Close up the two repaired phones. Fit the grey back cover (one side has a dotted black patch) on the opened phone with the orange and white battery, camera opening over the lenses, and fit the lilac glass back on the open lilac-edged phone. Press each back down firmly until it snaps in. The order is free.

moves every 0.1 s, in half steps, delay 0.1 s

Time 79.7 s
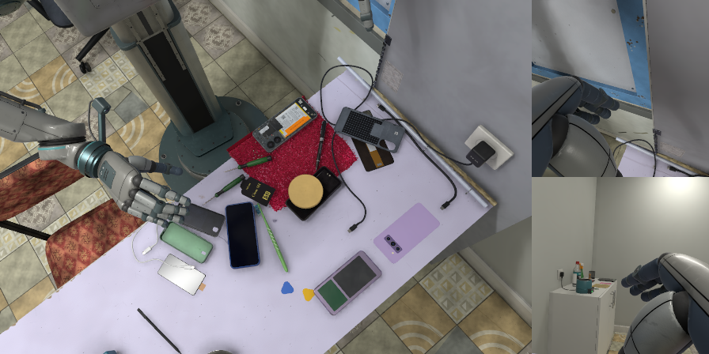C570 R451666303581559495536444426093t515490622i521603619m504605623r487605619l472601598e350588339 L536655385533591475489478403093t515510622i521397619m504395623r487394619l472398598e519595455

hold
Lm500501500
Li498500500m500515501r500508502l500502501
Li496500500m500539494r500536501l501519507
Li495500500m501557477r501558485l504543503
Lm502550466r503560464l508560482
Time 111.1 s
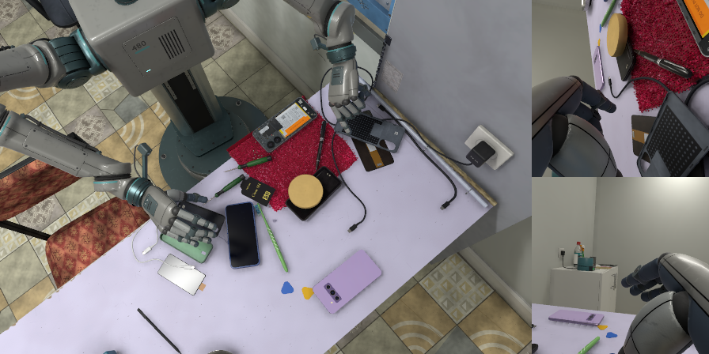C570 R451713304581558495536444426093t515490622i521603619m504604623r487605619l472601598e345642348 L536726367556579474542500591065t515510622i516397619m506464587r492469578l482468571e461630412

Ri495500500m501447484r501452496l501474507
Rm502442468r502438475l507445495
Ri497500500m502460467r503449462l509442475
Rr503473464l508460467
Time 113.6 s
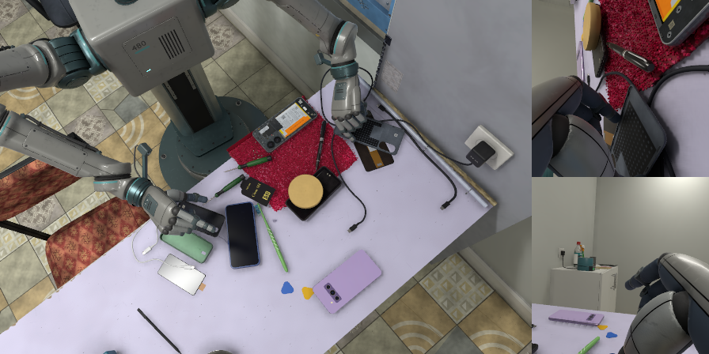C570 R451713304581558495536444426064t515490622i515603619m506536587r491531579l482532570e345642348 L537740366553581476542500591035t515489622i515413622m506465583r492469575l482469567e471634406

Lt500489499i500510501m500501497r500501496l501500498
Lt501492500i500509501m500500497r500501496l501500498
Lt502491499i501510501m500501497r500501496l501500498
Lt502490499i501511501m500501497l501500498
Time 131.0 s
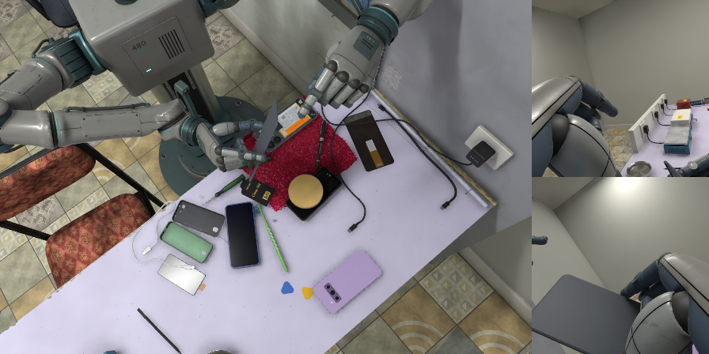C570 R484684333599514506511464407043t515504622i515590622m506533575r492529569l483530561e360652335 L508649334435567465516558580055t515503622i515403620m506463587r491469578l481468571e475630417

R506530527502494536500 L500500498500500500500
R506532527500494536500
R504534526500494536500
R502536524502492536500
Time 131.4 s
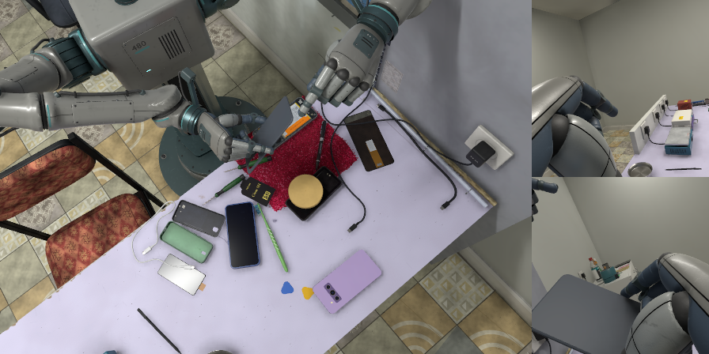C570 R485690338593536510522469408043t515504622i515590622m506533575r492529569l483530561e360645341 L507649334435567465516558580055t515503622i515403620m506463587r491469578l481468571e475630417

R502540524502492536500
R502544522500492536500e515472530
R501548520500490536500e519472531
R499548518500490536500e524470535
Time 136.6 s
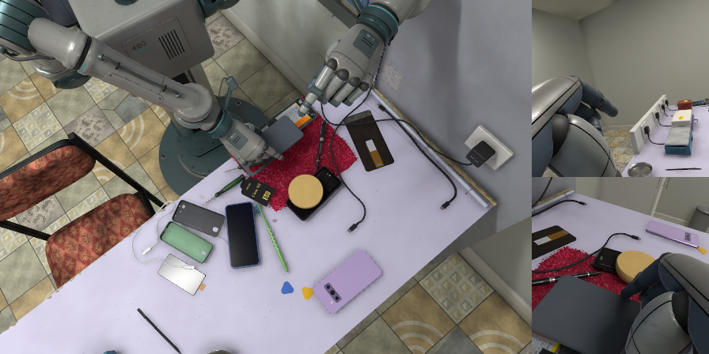C570 R484729352534590528561501421043t515504622i515590622m506533575r492529569l483530561e388630370 L507649334435567465516558580055t515503622i515403620m506463587r491469578l481468571e475630416

R525510555500500502500e523506502
R525512555501500504500e520512485
R525516553e524514486
R521522543e528514497
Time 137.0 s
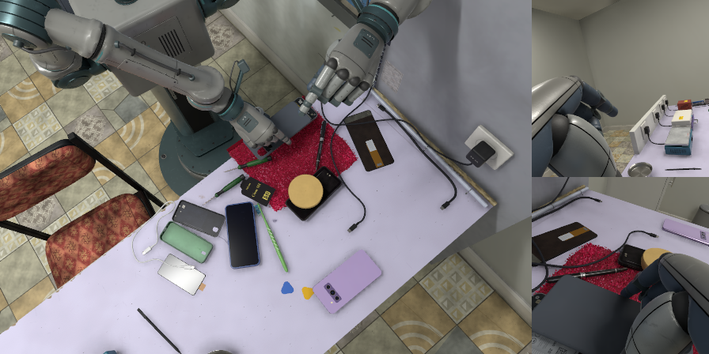C570 R489731363532590528561503421043t515504622i515590622m506533575r492529569l483530561e393632369 L507649334435567465516558580055t515503622i515403620m506463587r491469578l481468571e475630417

R515526532498500500500e529512501
R509526517
R503520506
R500516500
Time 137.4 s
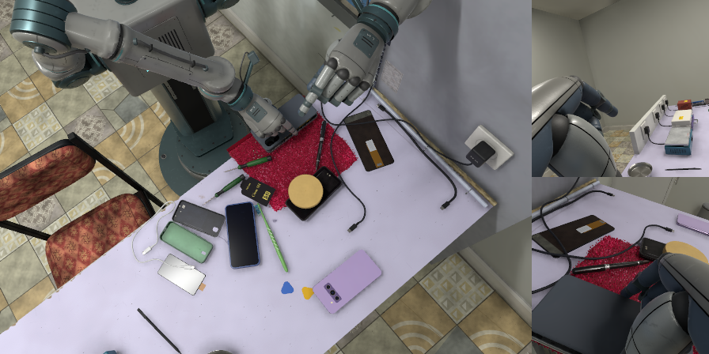C570 R492736369532591527561502421043t515504622i515590622m506533575r492529569l483530561e398634369 L508649334435567465516558580055t515503622i515403620m506463587r491469578l481468571e475630417

R500510498
R500506500
hold
hold
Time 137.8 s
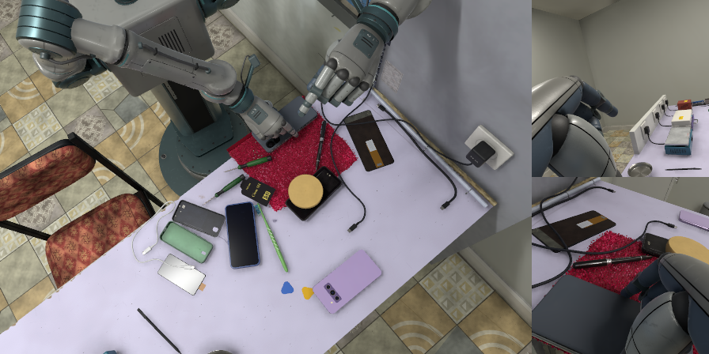C570 R492738369532591527561503421043t515504622i515590622m506533575r492529569l483530561e399635368 L507649334435567465516558580055t515503622i515403620m506463587r491469578l481468571e475630417

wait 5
R500502500
R500504500
R500504500
R500504500
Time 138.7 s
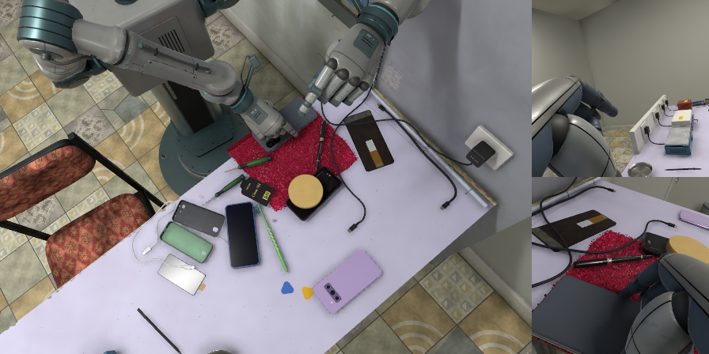C570 R492739369532591527561502421043t515504622i515590622m506533575r492529569l483530561e399636367 L508649334435567465516558580055t515503622i515403620m506463587r491469578l481468571e475630417

R500506500
R500500500
hold
hold
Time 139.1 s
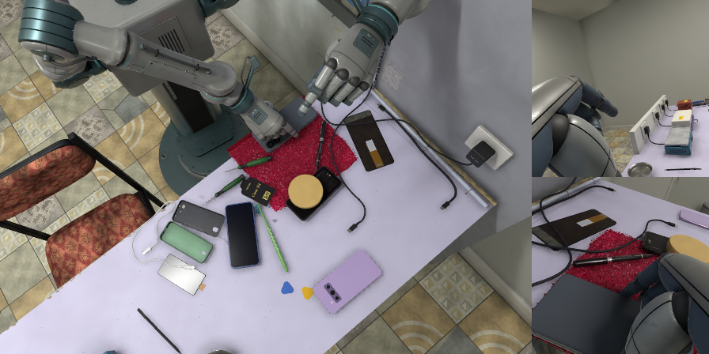C570 R492739369532591527561502421043t515504622i515590622m506533575r492529569l483530561e399636367 L507649334435567465516558580055t515503622i515403620m506463587r491469578l481468571e475630417

hold
hold
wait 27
R500500500500498502500
Rt500506500i500497500
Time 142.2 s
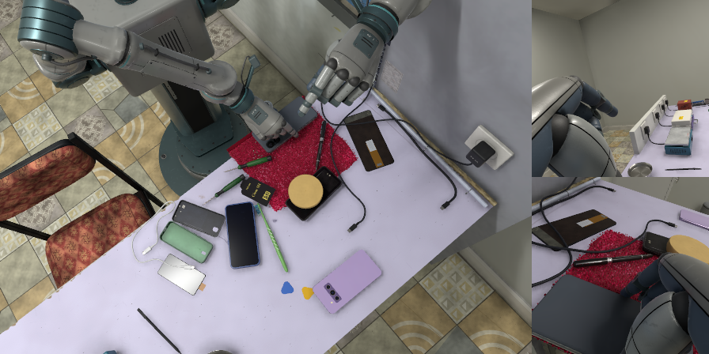C570 R492739369531591528561503421043t515504622i515590622m506533575r492529569l483530561e399636368 L507649334435567465516558580055t515503622i515403620m506463587r491469578l481468571e475630417

Rt500502500i500499500r500500499l501500500
Rt500499500i500501500r500500499l500500499
Rt500496500i500502500r499500500l500500501
Rt500494500i500504499r499500500l500500501
Rt500494500i500505499m500501505r500501503l500501505
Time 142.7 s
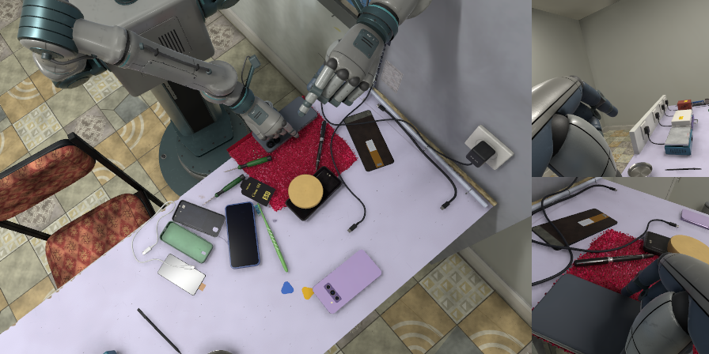C570 R492739369531591528562503421046t515501622i515593622m506533575r492529569l482530561e399635368 L507649334435567465516558580055t515503622i515403620m506463587r491469578l481468571e475630417

Rt500497500m500502508l500501506
Rm500503508r500501503
Rm500502506r500501503l500502504
Rm500502504r500501503l500501502
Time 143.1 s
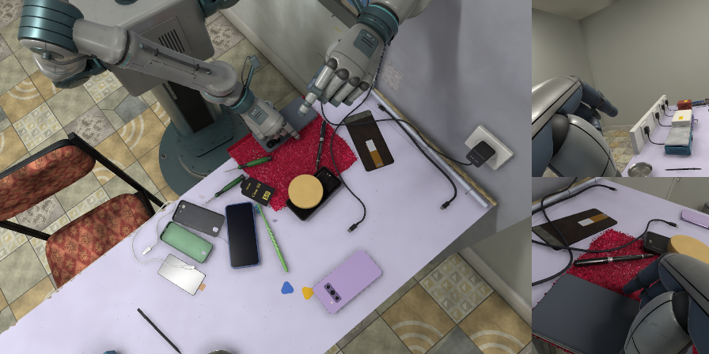C570 R492739369531591528562503421054t515497622i515597620m506535584r492531573l482531566e399635368 L507649334435567465516558580055t515503622i515403620m506463587r491469578l481468571e475630417

R500496500r500501503l500501502
R498488500498500500500l500501502
R498480502496500499500r499500502e488494500
R498478502489498498500e488494498
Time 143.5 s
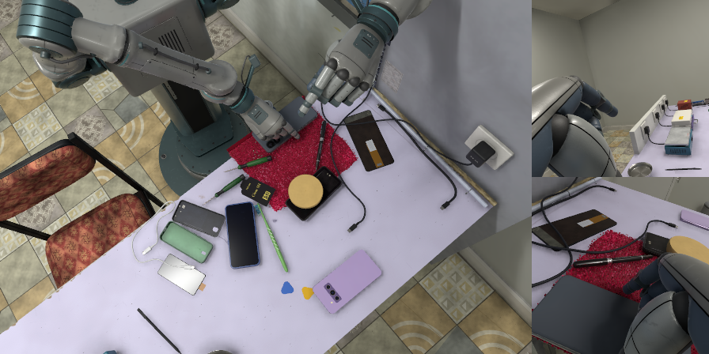C570 R492737369531591527562502421054t515497622i515597620m506536586r492532576l481533569e398634368 L508649334435567465516558580055t515503622i515403620m506463587r491469578l481468571e475630417

R498480500484496499500r500500501l501500501e491492506
R499482504477496498500r500500501e494492511
R497484507473494496500e498494511
R495486507469492497500l500500501e502496512
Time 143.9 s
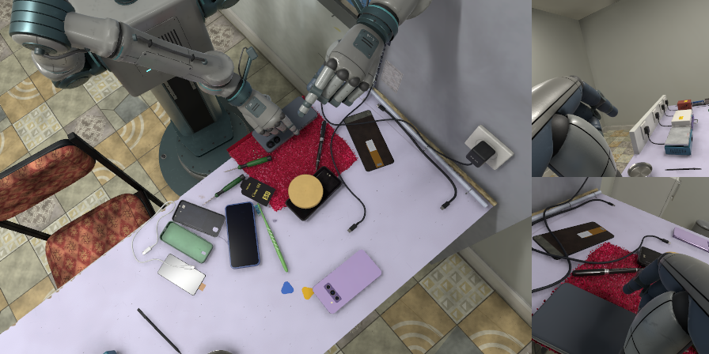C570 R491733369532593515564490423054t515497622i515597620m506536586r491532578l482533570e396633370 L507649334435567465516558580055t515503622i515403620m506463587r491469578l481468571e475630417

R497488505465492496500e507498515
R497494507465494496500e511500518
R497496507467494495500e513502518
R495498505471494497500e514504512
